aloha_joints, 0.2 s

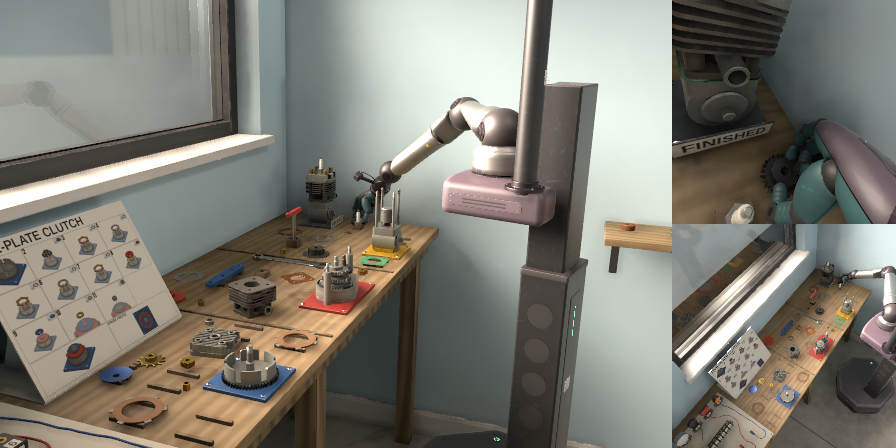R joints 51 89 41 56 101 -14 -128, 690 -319 6, 14 20 -97, 83 -56 1, 18, tips 17 23 106, 17 68 108, 6 43 74, -10 40 66, -21 39 59. Torso joints 814. Base. Camera -559 1616 618, 55 -79 -26, -82 -57 1
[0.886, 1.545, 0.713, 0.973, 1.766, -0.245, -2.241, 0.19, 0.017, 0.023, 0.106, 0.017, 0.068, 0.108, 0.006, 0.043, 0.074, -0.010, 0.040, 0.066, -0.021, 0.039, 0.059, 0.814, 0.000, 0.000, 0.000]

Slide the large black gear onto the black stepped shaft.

[0.886, 1.545, 0.714, 0.973, 1.767, -0.245, -2.241, 0.02, 0.019, 0.045, 0.098, 0.021, 0.048, 0.097, 0.006, 0.043, 0.071, -0.010, 0.040, 0.063, -0.020, 0.040, 0.056, 0.814, 0.000, 0.000, 0.000]
